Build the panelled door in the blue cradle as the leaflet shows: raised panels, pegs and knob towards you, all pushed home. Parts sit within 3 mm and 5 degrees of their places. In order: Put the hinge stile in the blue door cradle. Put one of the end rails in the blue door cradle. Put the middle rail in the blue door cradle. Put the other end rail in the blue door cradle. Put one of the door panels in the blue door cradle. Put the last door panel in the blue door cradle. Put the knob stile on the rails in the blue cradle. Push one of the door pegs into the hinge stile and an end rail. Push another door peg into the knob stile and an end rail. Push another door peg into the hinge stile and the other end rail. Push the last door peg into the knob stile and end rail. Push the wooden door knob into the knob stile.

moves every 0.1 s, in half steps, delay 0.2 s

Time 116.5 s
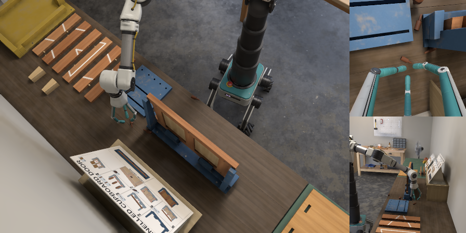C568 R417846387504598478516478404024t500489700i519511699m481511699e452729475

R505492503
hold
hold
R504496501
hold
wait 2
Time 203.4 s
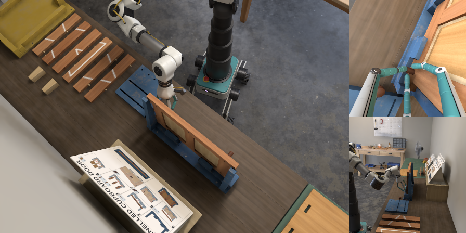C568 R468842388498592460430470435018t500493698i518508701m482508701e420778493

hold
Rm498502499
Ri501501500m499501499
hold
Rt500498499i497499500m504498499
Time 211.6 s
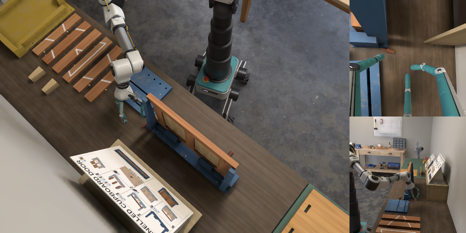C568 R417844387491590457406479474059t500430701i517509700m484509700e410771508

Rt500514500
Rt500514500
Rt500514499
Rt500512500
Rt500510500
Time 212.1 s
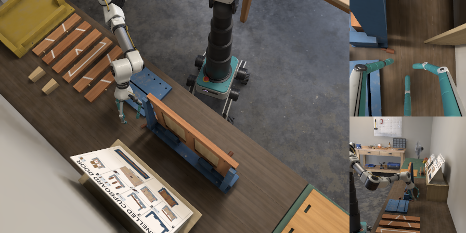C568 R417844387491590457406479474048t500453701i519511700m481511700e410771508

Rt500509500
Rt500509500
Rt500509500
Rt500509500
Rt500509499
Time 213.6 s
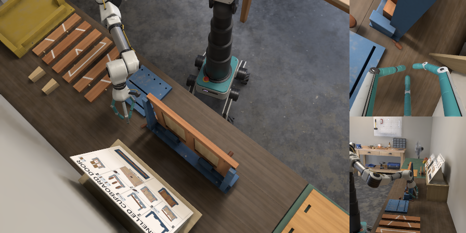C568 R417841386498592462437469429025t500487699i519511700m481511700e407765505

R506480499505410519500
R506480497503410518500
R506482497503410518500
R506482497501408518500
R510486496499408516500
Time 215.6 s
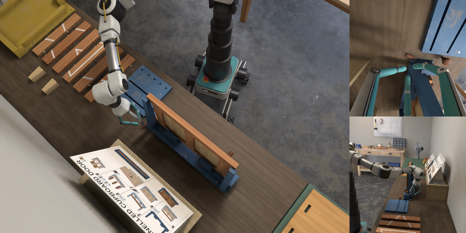C568 R432841380532594490583477551024t500489699i519511700m481511700e417756478

hold
R502500502
hold
hold
R498512502
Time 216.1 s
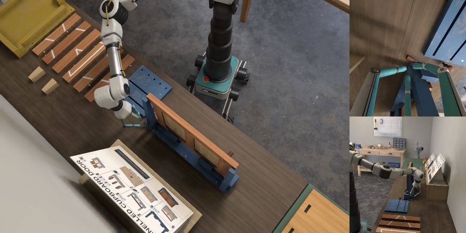C568 R433846380532594491578478558024t500489699i519511700m481511700e419758476

R495528505500500502500
R493546505
R491554506501500504500
R493554505
R497546505
R503534504
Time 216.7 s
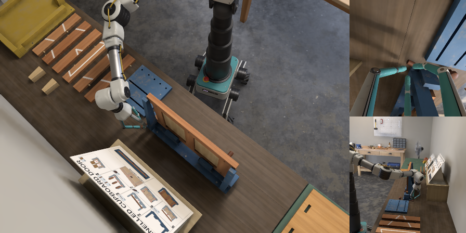C568 R431854380531595492579479558024t500489699i519511700m481511700e421761475

R505520505
R505508503
hold
hold
Rm502499501
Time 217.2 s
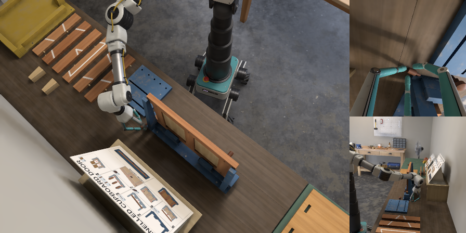C568 R431860381531595492579479558024t500489699i519511699m481511700e423764474

Ri498498501
Rm502499501
Rm502499501
Ri500499500m503499500
Rm503498500
Rm504498500
hold
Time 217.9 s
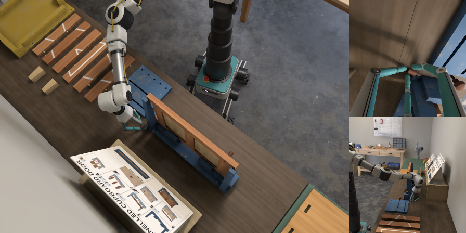C568 R431860381531595492579479558020t500489699i517510700m484509701e423764474

Rm504498499
Rm504498499
Rm504498499
Rm504498499
hold
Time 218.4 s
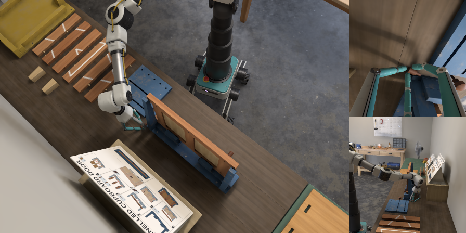C568 R431860381531595492579479558016t500489699i517510700m489506700e423764474

Rm503498500
Rm503499500
Ri502500500m498502499
Ri504501500m498502499
hold
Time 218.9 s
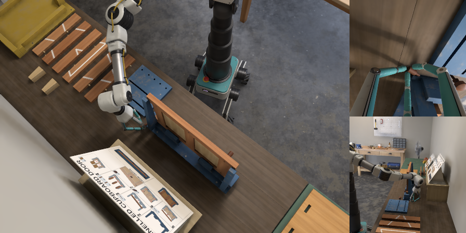C568 R431860381531595492579480558015t500489699i517510700m491505701e423764474

Ri504501500m497502500
Rt500499501i504501501m496502500
Ri504501501
Ri503500501m496502501
Ri502500501
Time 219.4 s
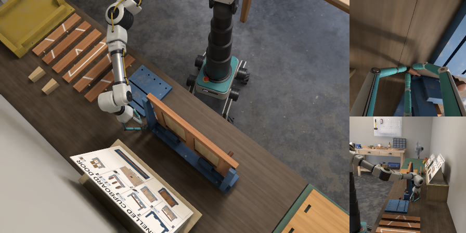C568 R431860381531595492579480558019t500489699i519511699m487508700e423764474

Ri501499501
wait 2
R501500506505510503500i499500500
R499500508509520505500t500500499
R499500508509520505500
Rt500498500i500501500
Ri502501500
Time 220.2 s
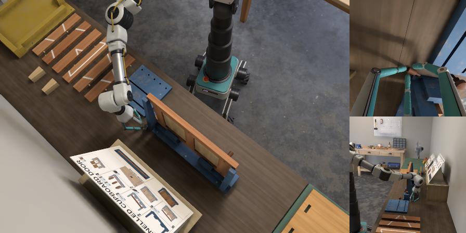C568 R431860381529596493583479552021t500490699i518511699m483509700e423764475

Rt500497502
hold
hold
Rt500498501i498498501m503499501
Rt500497501
Rt500497500m503498500
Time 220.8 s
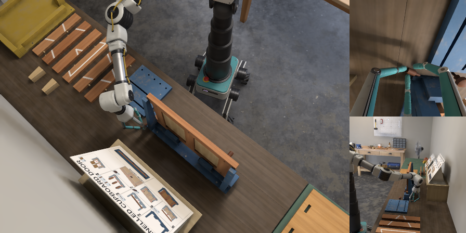C568 R431860382528596493585479549022t500490700i519511700m483509701e423764475

Ri498499501m504497499
Ri498499501m505497499
hold
Rm504498499
Rt500501501m505498499
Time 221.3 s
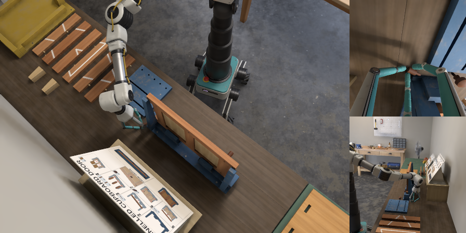C568 R430860382528596493585479549017t500488699i517510701m489506701e423764475

Rt500502501
hold
R504502501
hold
hold
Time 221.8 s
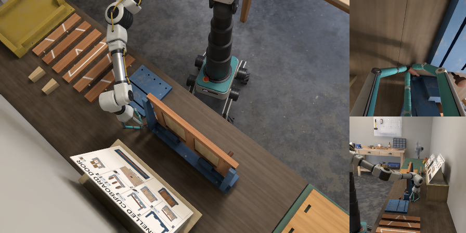C568 R430860382528596493585479549014t500490700i517511701m491504700e423763475

R500498502
R495496505502500500500
R483496507508504501500
R471494509517508503500t500498499m505499499
R461496510525512506500m506499498
R461496510530512507500t500499499m507500498
R473498508523510506500i498499500m507501498
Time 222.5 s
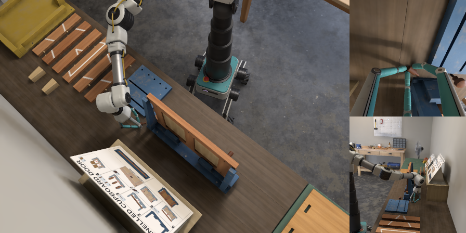C568 R425860384526596500587476544014t500488699i519510702m493503700e426762470

R487500508
Ri498499499m504501499
hold
hold
hold
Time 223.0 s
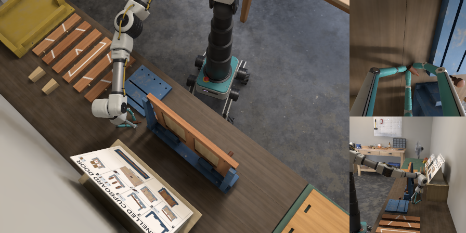C568 R421860385524597509589474537014t500489699i521511702m495504699e434761462

Rt500500501i502502499m498501499
Rt500501501
Ri501503499
Rt500500501i499500499m498501499
Rt500498501i498499499m497502500
Rt500496501i497498499m497502500
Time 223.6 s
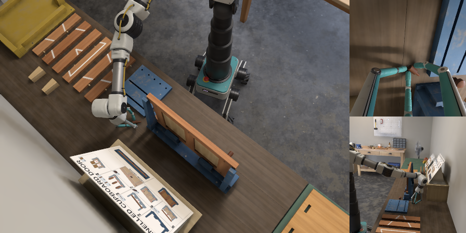C568 R421860385524597509589474537016t500491699i522514701m494505698e434761461

Rt500495501i498498499m496502501
Rm496502501
Rt500495501m496502501
Rm496502500
Rm497502500
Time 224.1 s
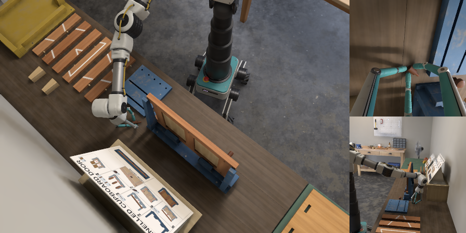C568 R421860385524597509589474537018t500490699i520511700m489508698e434761461

Rt500495502m496502500
Rm496502501
hold
R499498506500512502500t500496501
R494496511501532506500e463496534
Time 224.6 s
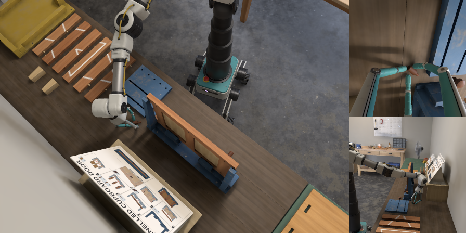C568 R421860385524597509589474537023t500490699i520511699m483511699e434761461

R493498517499544508500t500496501e445500551
R497500519499542506500
R502500514498528502500t500498501
R505502507t500500501
R505502505500506500500t500501501
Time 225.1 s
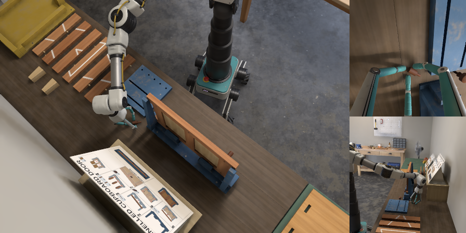C568 R420860387521598504596478516025t500488700i520511699m482512700e425761470

Rt500502500
Rt500502500
Rt500501499
Ri498499501m502498501
Rt500498500
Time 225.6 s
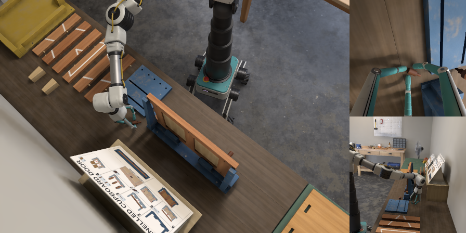C568 R420860387521598503597478512023t500490700i520511699m482512700e424761471

Rt500496501i498499501
Rt500496501i498499501m502498501
Rt500495501i498499500m502498500
Rt500495502i497498500m503498500
Rt500496502i497498500m504498500
Rt500497502i497498500m504498500
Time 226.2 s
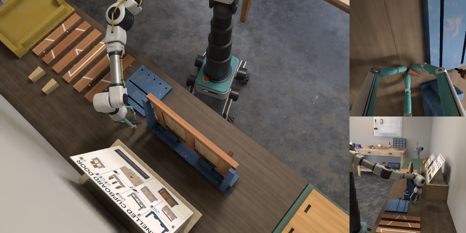C568 R420861387522598503597478512018t500490699i516509701m485508701e424761471

Ri496498499m504498499
R502500502i495498499m505497498
Rt500496501m506498498
Rt500495501
Rt500496501m507500499
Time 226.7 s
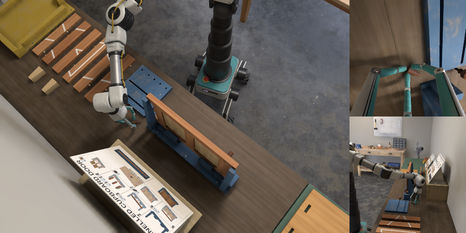C568 R420860387522598503597478512013t500490700i514507701m488506701e424761471

Rm507501499
Rt500496501
R502496502
R502490502
R503476504
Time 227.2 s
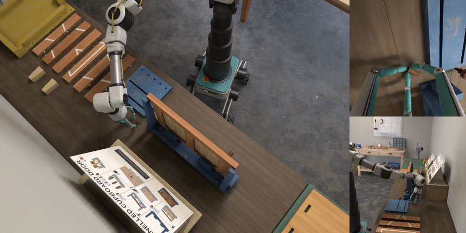C568 R420860387522598503597478512014t500489699i515507701m489506701e424761471

R503454504t500503500
R507436509500510502500t500504499
R519430519500526502500
R532434537503548504500
R545440554503570504500e436478585
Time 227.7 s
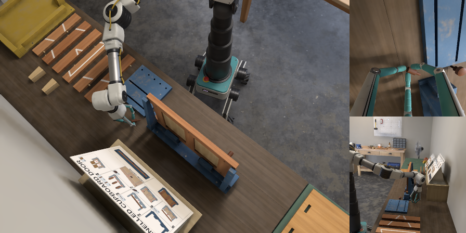C568 R420853388521598502597479509014t500489700i515507701m489507701e419758476

R555448564505586503500
R560450572504594501500
R566448569502600498500
R569442564501602496500
R574436555499602494500
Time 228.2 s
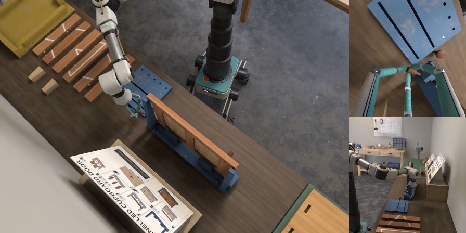C568 R428843397517598495591482462014t500490699i515507701m489507701e408754492

R576430543499598492500e480486550
R577426528498594490500
R577418514498588488500
R583410501498586488500
R587402488498586486500
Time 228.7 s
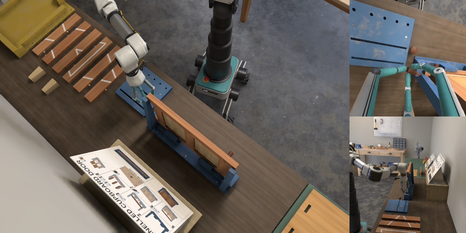C568 R443829408512598483542479411014t500490699i515507701m489507701e402752506

R594392481496588485500
R597386475493588483500
R597384475493588481500e525486429
R597386475493588479500e530482422
R578400469493576481500e529480429
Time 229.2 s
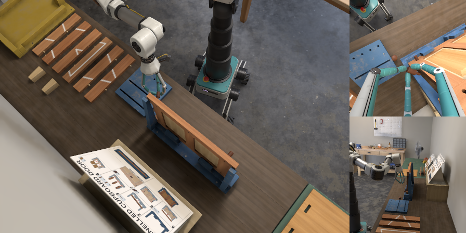C568 R463805404507596472471475407014t500490699i515507701m489507701e406750495

R545428465494556487500
R512458462496534490500
R490480465
R486494476
R490498487
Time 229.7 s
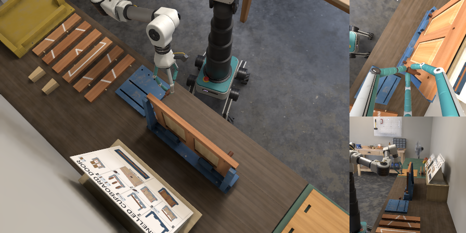C568 R474789397503594466433477430014t500490699i515507701m489507701e411747483

hold
hold
hold
R504498499500502502500
R504496497500504502500
R503494495
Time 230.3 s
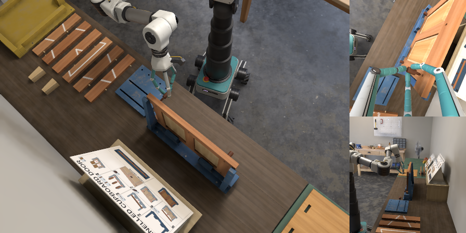C568 R472789393504594466431478431014t500490699i515507701m489507701e411747483

R501494496
R499496494
R497498494
R497500494
R497500494
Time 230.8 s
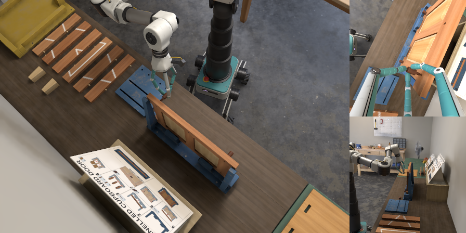C568 R471788392502594466430477432014t500490699i515507701m489507701e412747482

R495500495
R497498494
hold
hold
hold
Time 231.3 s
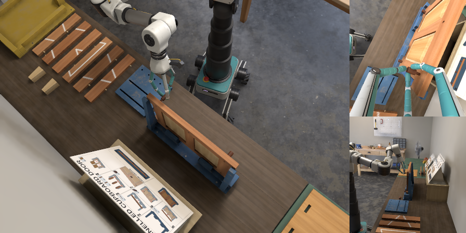C568 R470789391502594466430478432014t500490699i515507701m489507701e412747481

R500498498
R495498493
R492498489
R490496487
R492496489
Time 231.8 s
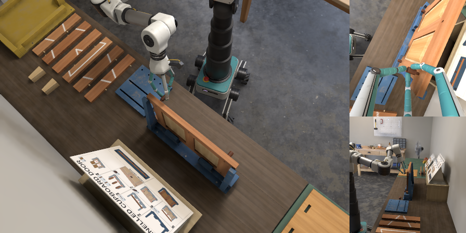C568 R469789390502594466430477432014t500490699i515507701m489507701e412747481

R493496491
R497498494
hold
hold
R502498500
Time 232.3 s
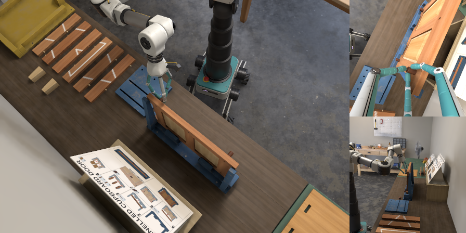C568 R467789388502594466430478432013t500490699i515506701m489506701e412747481

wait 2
Ri503502499m498501499
Ri502502499
Ri502502499
Ri503502501m497502500
Ri502501501m496503501
Rm496503501
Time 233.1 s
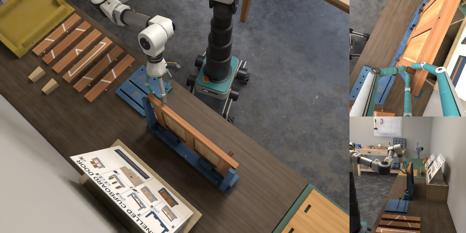C568 R467789387502594466430477432017t500490699i518508700m487507700e412747481

Rm496502501
hold
hold
R502498502495500505500
R502498502489500510500
R502498502489500510500
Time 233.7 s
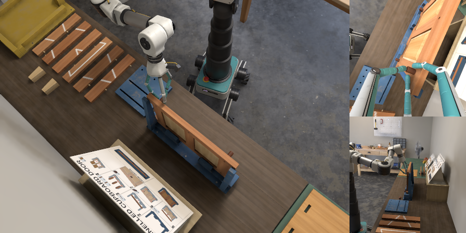C568 R467789387502594466430477432022t500490699i519509701m482510701e412747481

R502498500t500499500
hold
R504496501t500500501
R512492510t500502500m500502499
R522484521t500503500
